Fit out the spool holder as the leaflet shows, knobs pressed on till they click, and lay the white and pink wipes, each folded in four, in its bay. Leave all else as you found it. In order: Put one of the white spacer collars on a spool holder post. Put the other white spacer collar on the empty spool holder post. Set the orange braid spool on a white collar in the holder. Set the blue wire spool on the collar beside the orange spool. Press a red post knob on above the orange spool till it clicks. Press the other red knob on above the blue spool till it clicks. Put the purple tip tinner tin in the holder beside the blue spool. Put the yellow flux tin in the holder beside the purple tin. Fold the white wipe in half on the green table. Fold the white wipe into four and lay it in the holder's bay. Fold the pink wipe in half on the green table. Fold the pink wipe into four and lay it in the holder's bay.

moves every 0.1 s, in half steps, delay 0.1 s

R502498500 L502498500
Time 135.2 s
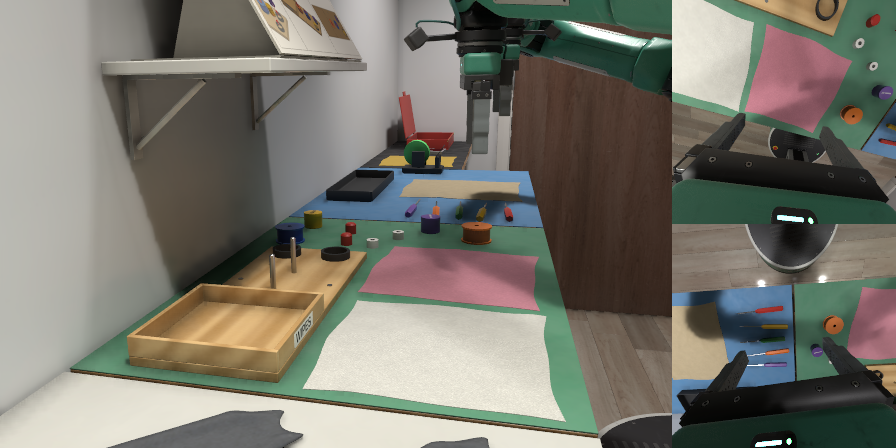C514 R583524560501600500486501401110e623479643 L552529470500600500515500599110e597486389

B500502500
B501509499
B502518497
B503528496
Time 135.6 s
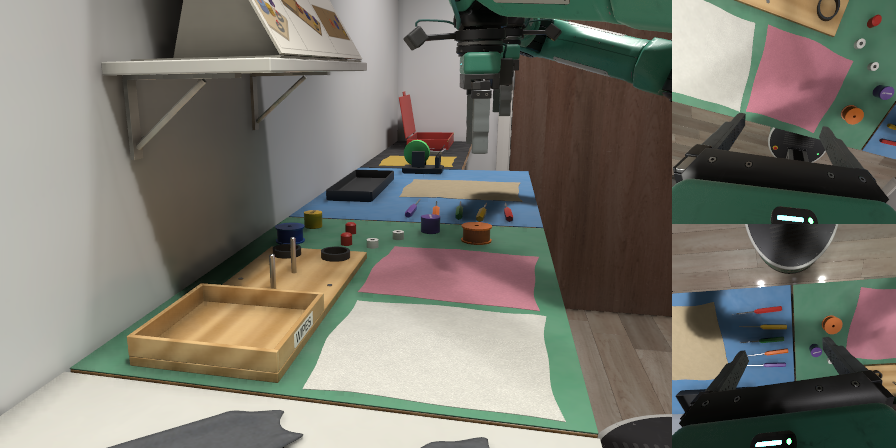C514 R583524559501600500485500401110e623479642 L552529469500600500515500599110e596486387

B504536496
B505544495
B506551493
B506557492
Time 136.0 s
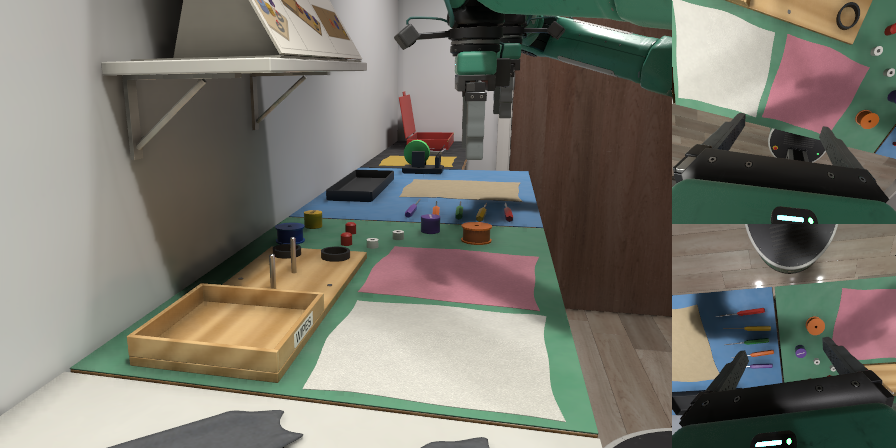C514 R579524543501600500484500401110e621479628 L547529454500600500516500599110e591486374

B507561492
B507564492
B507567491
B508569491
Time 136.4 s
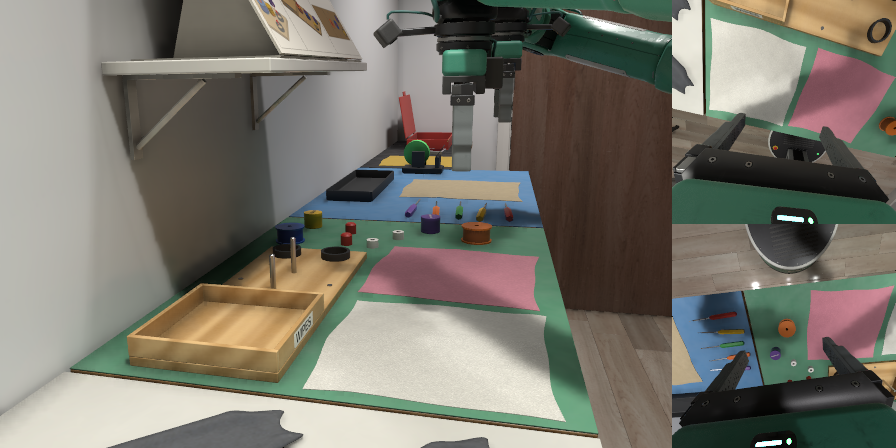C514 R573524520501600500482500402110e617479605 L538529431500600500519500598110e581486352

B508569491
B507569491
B507566491
R504498501 B507563492
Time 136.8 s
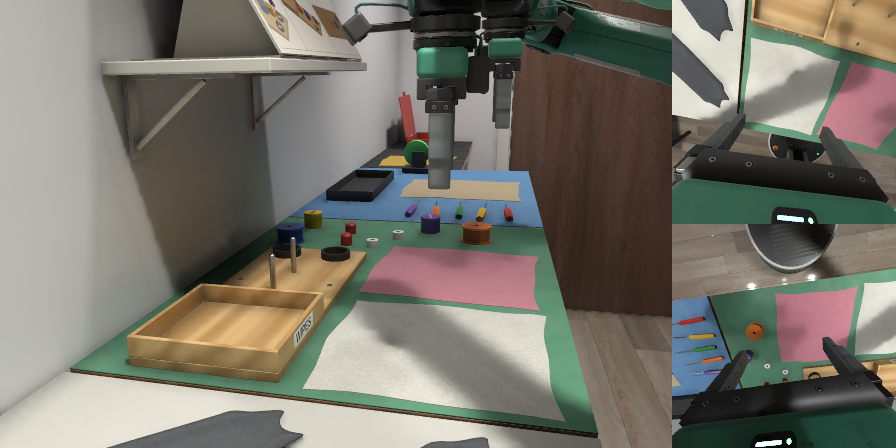C514 R566524494501600500479501402110e612479578 L529529406501600500521500598110e569486326

B507558493
B506552494
B505544494
B504537495
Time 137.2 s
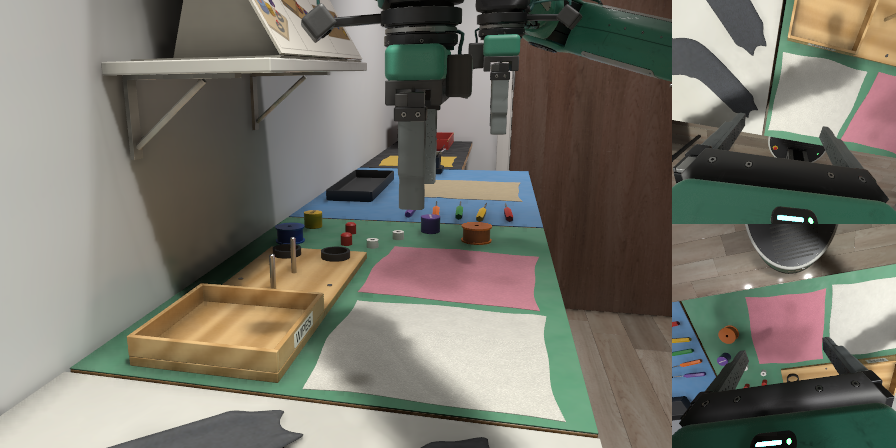C514 R559524473501600501477501403110e607479555 L520529386501600500523500597110e558486304

B503530496
B502521497
B501511499
hold
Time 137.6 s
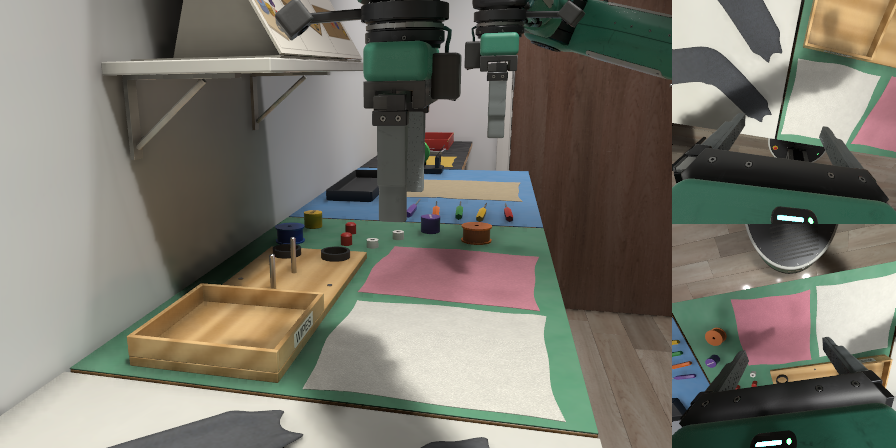C514 R556524463501600501476501403110e605479544 L516529377501600500525500597110e552486293

hold
hold
hold
hold
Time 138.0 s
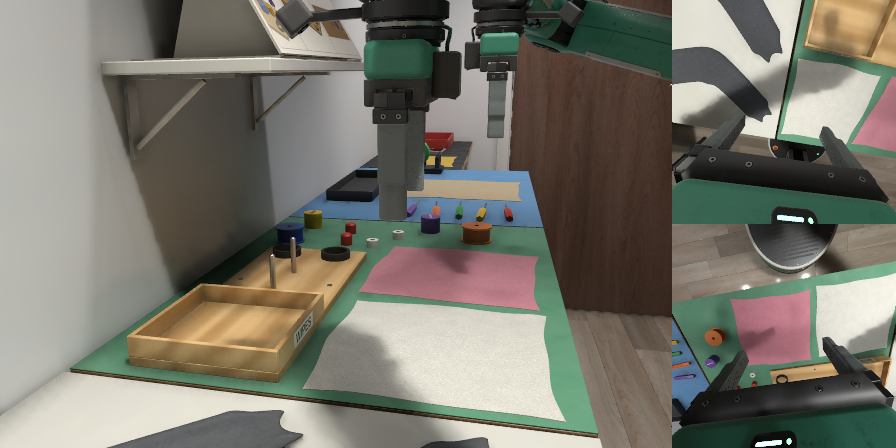C514 R556524464501600500476500403110e604479543 L516529377500600500525500597110e552486292

hold
hold
hold
R495506511497520504500
R487512522495544509500
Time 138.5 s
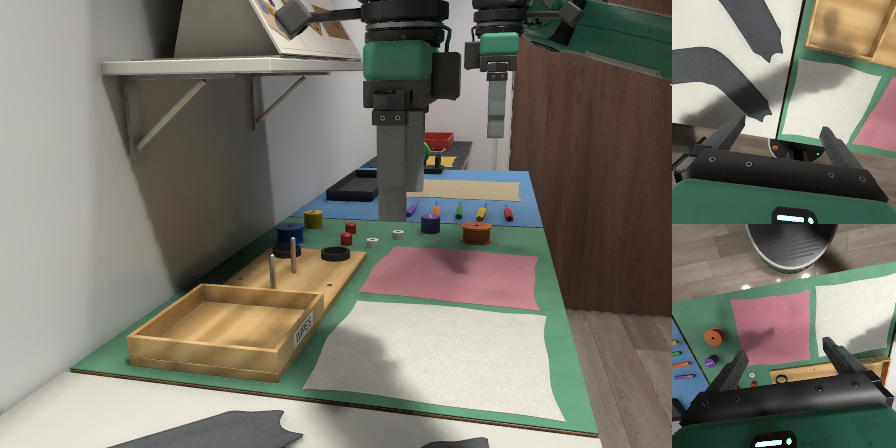C514 R556524464501600500476501403110e604479543 L516529377500600500524500597110e552486292

R478518533491562511500
R475520539490572513500
R473522542490578515500e533512526
R471524542490580515500e531510522
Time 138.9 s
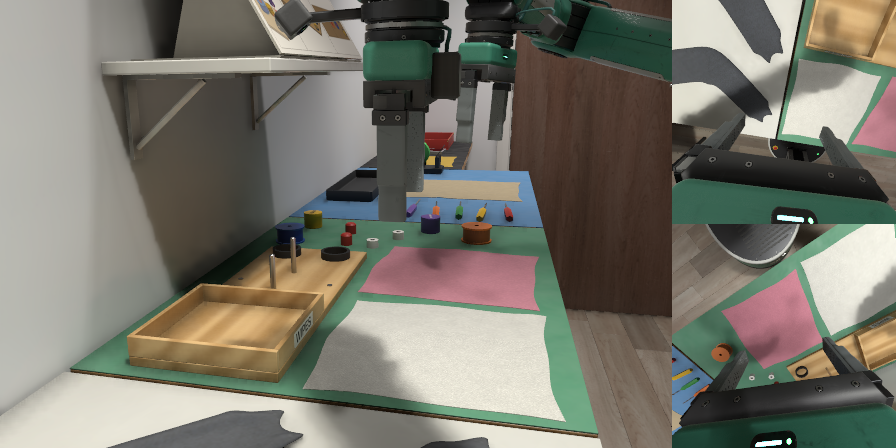C514 R552528470492600496438492422110e610482548 L516529377500600500525500597110e552486292

R471522542488578514500e529514521
R471522544486578514500e529518521
R471522546484580514500e529518521
R473524546482578514500
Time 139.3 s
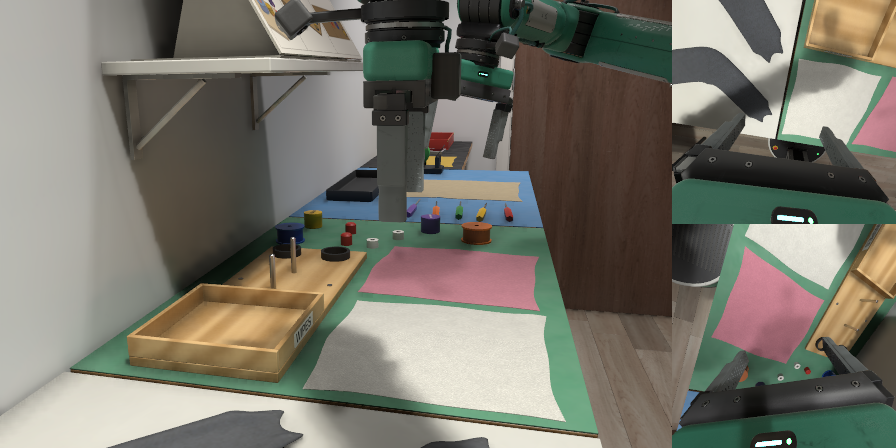C514 R545533479479598496407479471110e617485553 L516529377500600500524500597110e552486292

R471524546480578517500
R469522544480578517500
R469522546478576517500
R470522548476576517500e520520512
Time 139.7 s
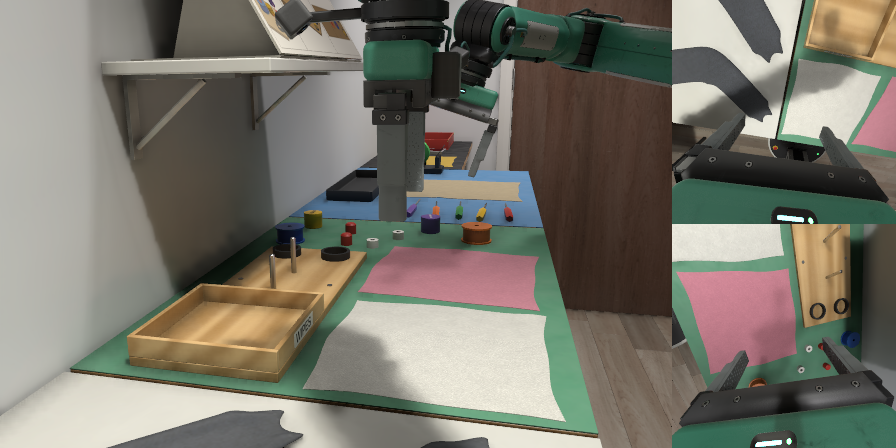C514 R538539489467594499410469531110e622490557 L516529377500600500525500597110e552486292

R472524548474576517500e517518510
R470522548472576518500
R470522548470572520500
R470524548468572520497
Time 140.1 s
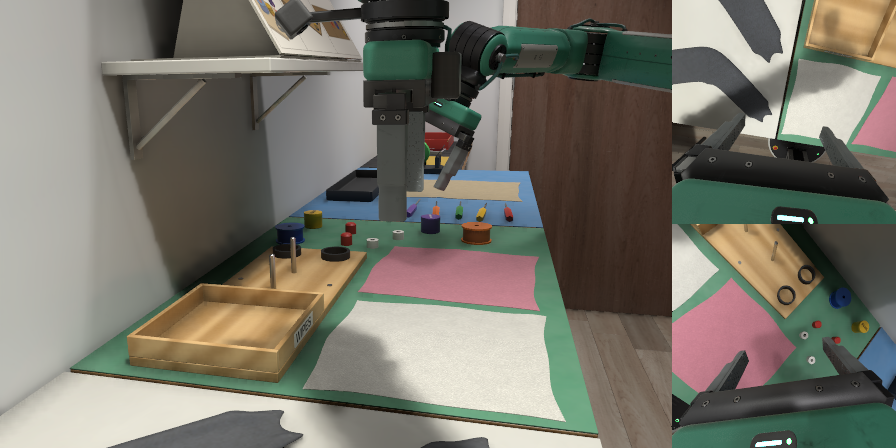C514 R531544500455589504447470579110e627494559 L516529377500600500525500597110e552486292

R470526550468572522500
R468532550468570522466
R463554547470562520500e496532500
R458572539476550515460
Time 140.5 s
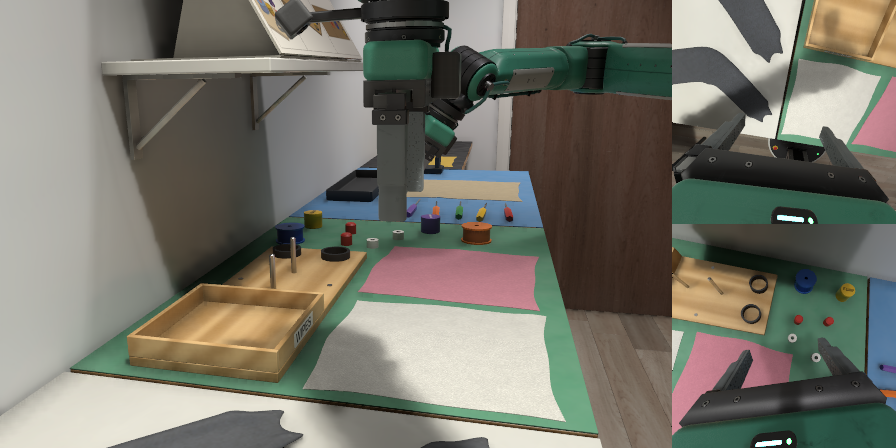C514 R524551511445583510500487599086e630501561 L516529377500600500525500597110e552486292

R467570524487530510500
R477558513495512505500
R490532503
R498508500
